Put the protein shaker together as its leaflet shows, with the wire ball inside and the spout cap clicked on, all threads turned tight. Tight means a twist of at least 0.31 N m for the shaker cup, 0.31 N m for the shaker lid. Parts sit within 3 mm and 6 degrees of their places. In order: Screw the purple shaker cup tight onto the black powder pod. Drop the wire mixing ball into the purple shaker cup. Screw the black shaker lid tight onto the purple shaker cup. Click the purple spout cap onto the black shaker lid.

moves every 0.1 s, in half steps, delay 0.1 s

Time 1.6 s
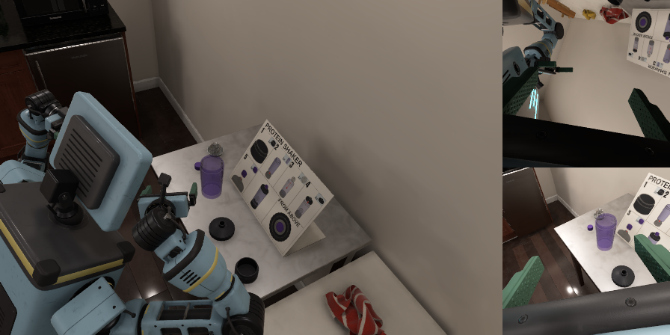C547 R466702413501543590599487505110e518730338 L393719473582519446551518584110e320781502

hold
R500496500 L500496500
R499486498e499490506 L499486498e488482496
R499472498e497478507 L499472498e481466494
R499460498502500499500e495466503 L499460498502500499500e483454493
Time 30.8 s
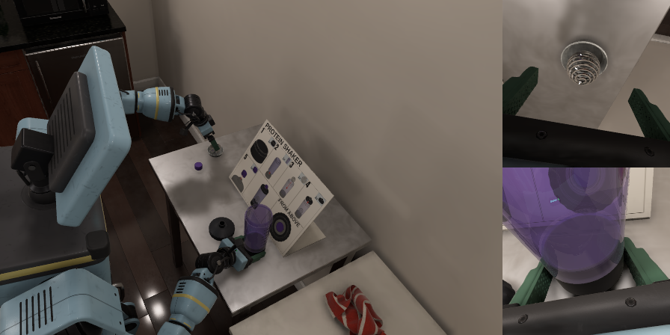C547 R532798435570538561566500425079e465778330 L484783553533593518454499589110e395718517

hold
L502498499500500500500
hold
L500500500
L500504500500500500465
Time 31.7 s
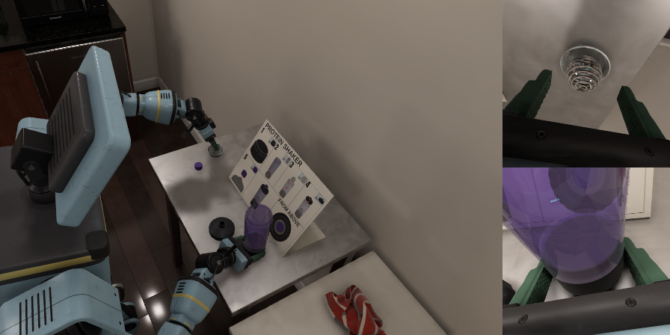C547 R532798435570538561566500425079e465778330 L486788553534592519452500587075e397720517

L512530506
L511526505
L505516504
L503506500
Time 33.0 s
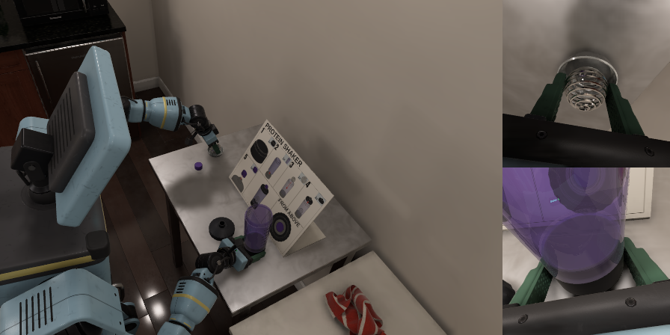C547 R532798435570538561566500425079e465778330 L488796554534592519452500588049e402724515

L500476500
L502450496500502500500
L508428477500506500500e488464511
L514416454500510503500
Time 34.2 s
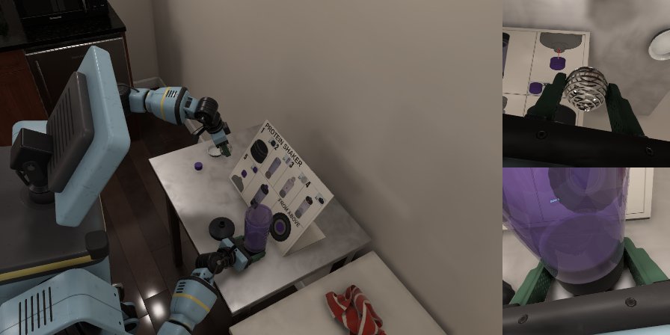C547 R532798436570538561566500425079e465777330 L502760512534593512469499595049e405712516

L539458386500514503500e563486478
L541460382498514501500e568486471
L541462382498514501500
L541464382498514501500
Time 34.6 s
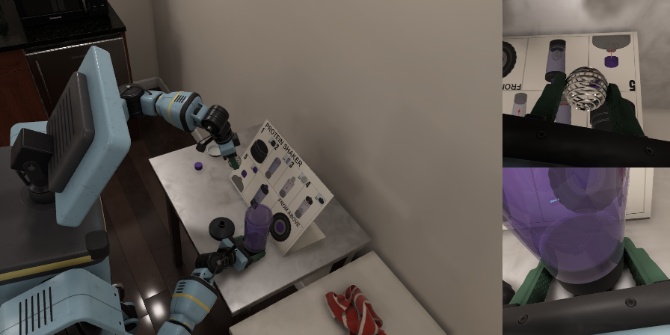C547 R532798436570538561566500425079e465777330 L511751487534594508479499598049e419708511

L543466384500514500500
L543468384500514500500
L544472383500514500500
L546476382498514501500
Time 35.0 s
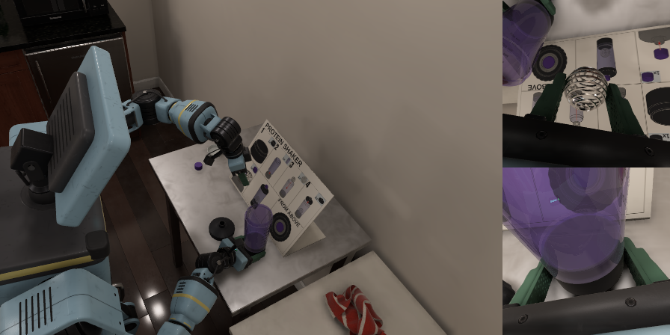C547 R532798436570538561566500425079e465777330 L520744462534594504489499599049e435705502

L545484387499512498500
L541496395499512498500
L530516422500510500500
L520534452500508500500
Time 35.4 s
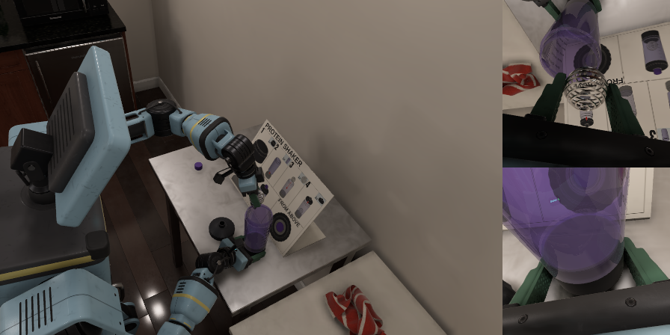C547 R532798436570538561566500425079e465777330 L529741441534594501497500600049e450703487

L508542477
L503540493499502498500
L500522500
hold
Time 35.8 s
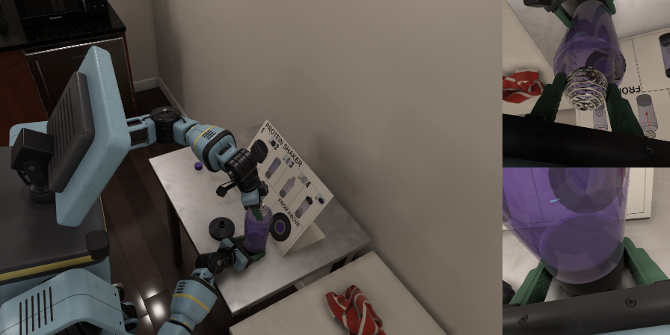C547 R532798436570538561566500425079e465777330 L531749434534594500501500600049e453707482

L500500500
hold
L500502500501500502540
L500500500500500500540
L500500500500500500540
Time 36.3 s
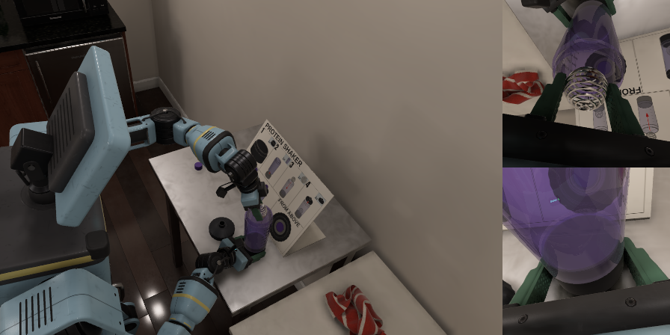C547 R532798436570538561566500425079e465777330 L532750434534594500501500600054e453708482

L498500501500500500540
L500500500500500500527
hold
hold
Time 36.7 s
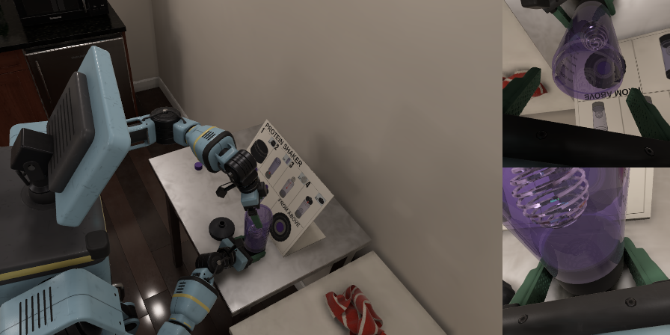C547 R532798436570538561566500425079e465777330 L531750434534594500501500600104e453708482

hold
L497496500
L490478500498496501500
L482456503497488502500
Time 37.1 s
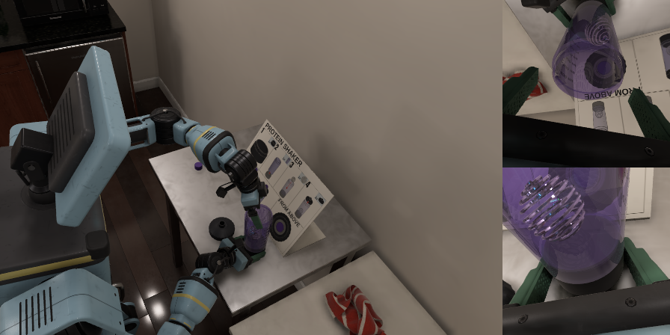C547 R532798436570538561566500425079e465777330 L531750434534594500501500600110e453708482

L472432512489468505500
L457418523483446510500
L442414539479430512500e476458532
L429426548478422513500e466464542
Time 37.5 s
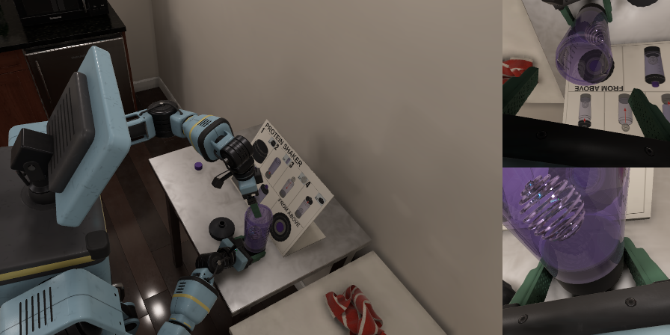C547 R532798436570538561566500425079e465777330 L527739436532595500484506599110e451702485

L423476557479420515500
L421532558482418516500
L436582545483416514500
L456608528485416513500
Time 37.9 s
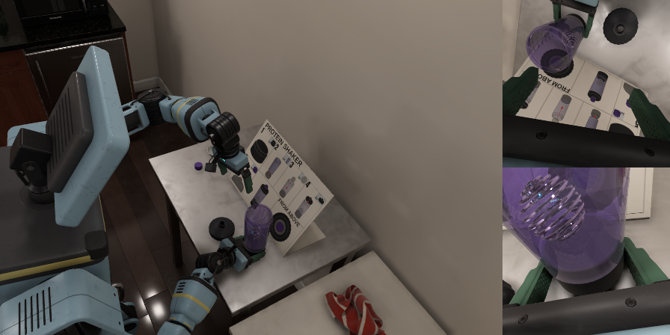C547 R532798435570538561566500425079e465777330 L509731448522598500427516566110e441700496

L471624518486418515500
L478624511489418515500
L485626506490416514500
L490624503492416513500
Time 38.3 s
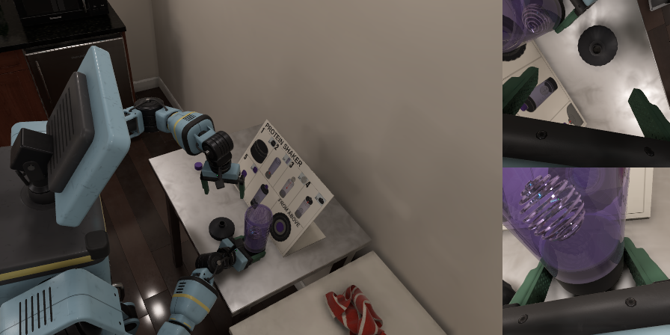C547 R532798435570538561566500425079e465777330 L502755452512599500401512510110e436714500

L493616500496422512500
L494602499498430511500
L498582497499446508500
L498562497499464506500
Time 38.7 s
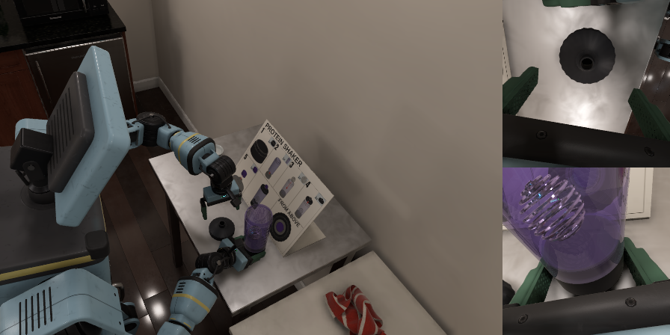C547 R532798435570538561566500425079e465777330 L500778453503600500409503459110e435727496

L500532497501482502500
L500510500
hold
hold
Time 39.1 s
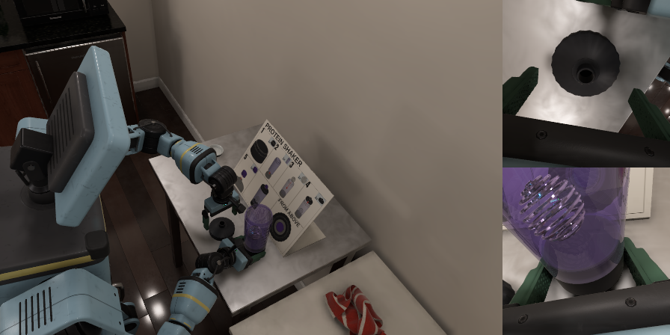C547 R532798435570538561566500425079e465777330 L500789452500600500421500439110e435731494

L500500500
hold
L502512496
L507530493
L506544491
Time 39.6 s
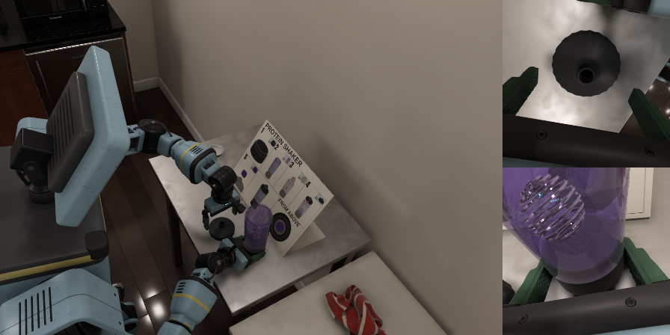C547 R532798435570538561566500425079e465777330 L500789452500600500420500439110e435732494

L504544495
L503538498
L502534499e501508494
L499526498
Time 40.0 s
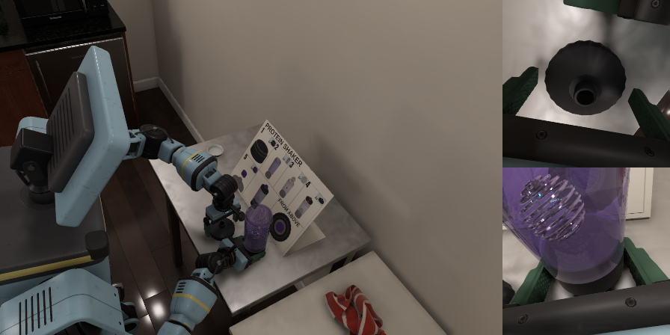C547 R532798435570538561566500425079e465777330 L501798451500600500420500439110e436735491

L500512500
hold
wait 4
L500500503
hold
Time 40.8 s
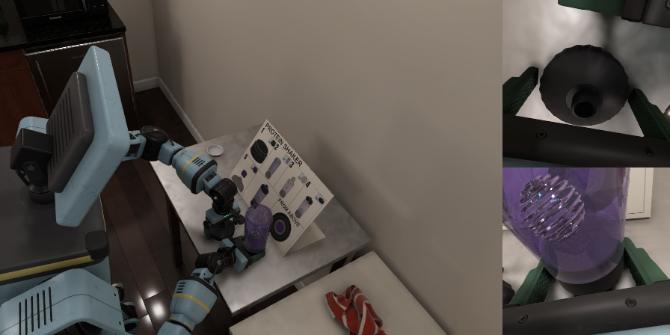C547 R532798435570538561566500425079e465777330 L501802451500600500420500440110e436736491

hold
hold
L500500500498498501460
L500500500498498501460
L500500500500500500460
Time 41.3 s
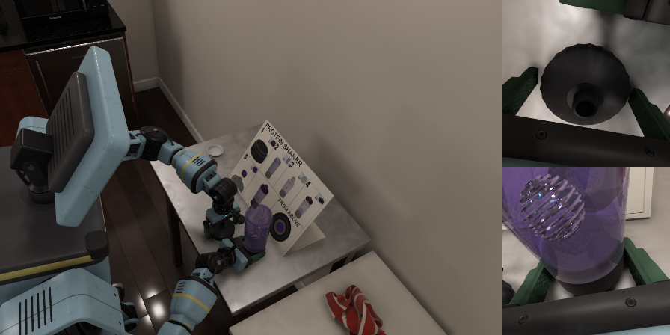C547 R532798435570538561566500425079e465777330 L501802451500600500421500439109e436736491

L500500500500500500460
L500500500500500500490
L500500500500500500490
L500488500500500500490
L501468502
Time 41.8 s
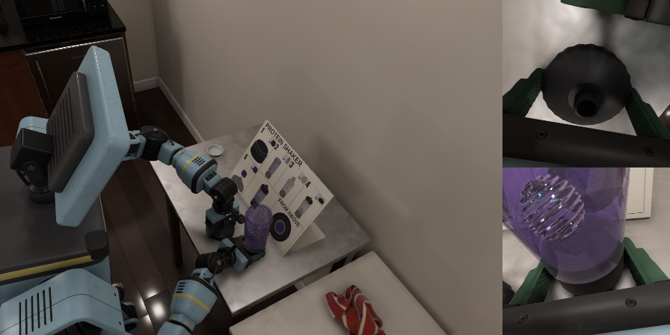C547 R532798435570538561566500425079e465777330 L501802451500600500421500439095e436736491

L509442513
L520426528
L531412540
L538404544
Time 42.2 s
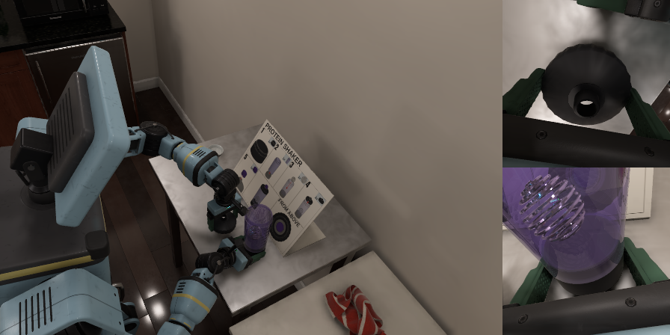C547 R532798435570538561566500425079e465777330 L503791454500600500421500439095e437731493

L545396542
L547392535
L551390523
L555392508
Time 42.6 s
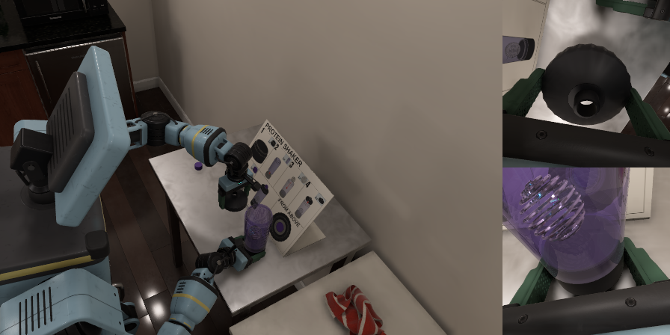C547 R532798435570538561566500425079e465777330 L512769463500600499421500439095e441720493

L557396487502498499500
L555404461
L550422432
L544450407
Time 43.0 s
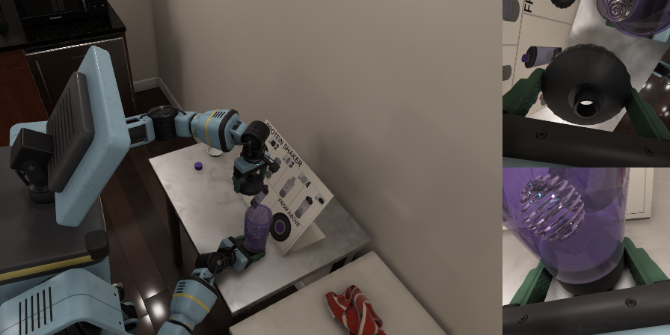C547 R532798436570538561566500425079e465777330 L522749462500600500421500438095e452707483

L535480397
L523508401500498500500
L512526423
L505540452
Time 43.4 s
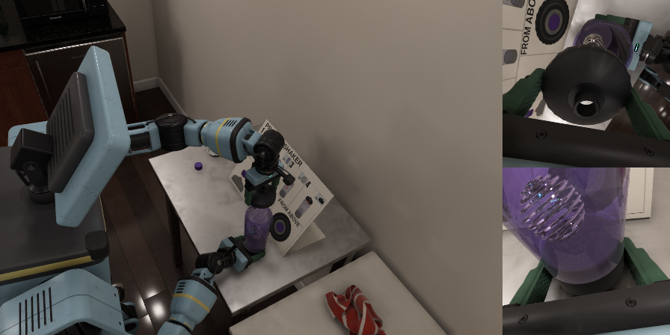C547 R532798436570538561566500425079e465777330 L532741440500600500422500438095e461701466

L502536479
hold
hold
hold
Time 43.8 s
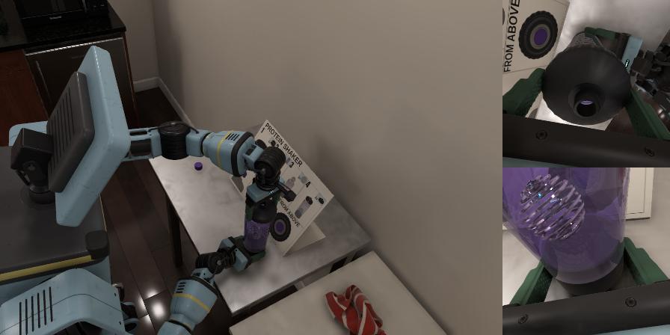C547 R532798436570538561566500425079e465777330 L532747433500600500422500438095e462705462

hold
L496508505
L491516509
L493518507
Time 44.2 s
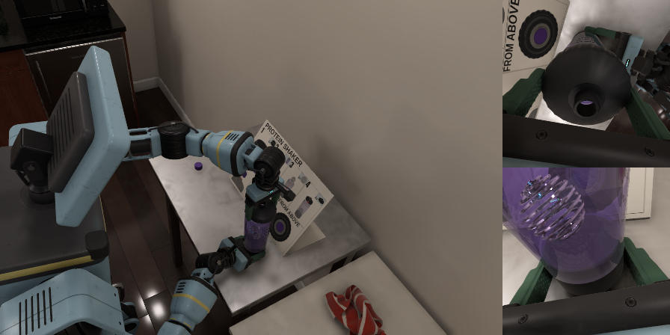C547 R532798436570538561566500425079e465777330 L532747433500600500422500438095e462705463

L496516505
L498518501
L500518500
L500512500
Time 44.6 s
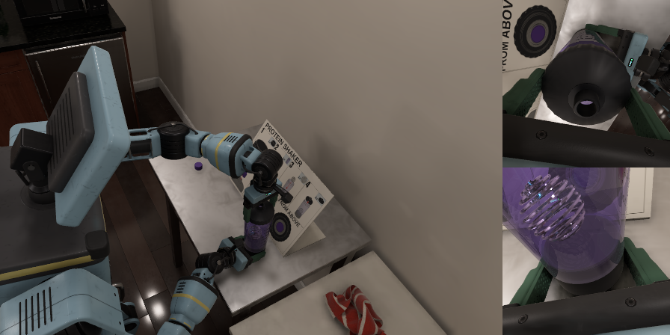C547 R532798436570538561566500425079e465777330 L531752435500600500422500438095e461708465

hold
hold
hold
L500506500
L500514500500508500500
